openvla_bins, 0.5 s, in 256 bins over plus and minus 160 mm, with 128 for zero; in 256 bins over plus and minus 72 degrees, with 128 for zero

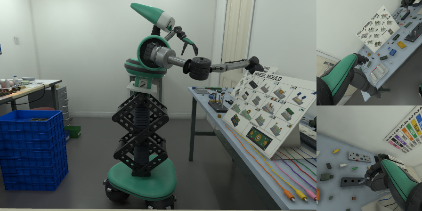R 616 -38 1138, 7 97 22, 88 4 -48, 1, tips 15 38 124, 24 56 125, 6 51 125, -10 42 58, -22 41 53. L 254 -422 1721, -1 97 26, -97 -8 24, 96, tips 15 12 123, 21 -106 124, 4 -106 125, -13 -107 122, -28 -104 102. Base. Camera 1164, 2 -97 -26

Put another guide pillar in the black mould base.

56 112 175 128 118 125 0 128 131 127 128 127 128 128 127 128 128 128 127 128 128 127 128 128 128 128 128 128 255 128 128 128 128 128 128 128 128 128 128 128 128 128 128 128 128 128 128
